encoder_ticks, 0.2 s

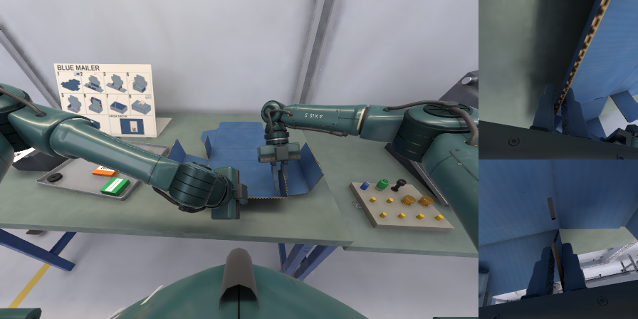R joints 94 22 -104 76 -56 106 -129, 410 -120 44, -61 -9 -78, 8 -100 5, 12. L joints 102 28 -111 132 -131 58 24, 376 -10 35, 45 -41 -80, 88 1 48, 10. Torso joints 250. Base. Head 0 41. Camera 113 0 406, 75 0 -66, 0 -100 0
3119,2294,865,2912,1411,3259,582,12,3210,2361,785,3553,561,2706,2326,10,250,0,0,2048,2047,2517

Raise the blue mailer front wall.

3120,2292,869,2903,1417,3265,575,24,3206,2345,768,3559,509,2723,2357,7,249,0,0,2048,2046,2517
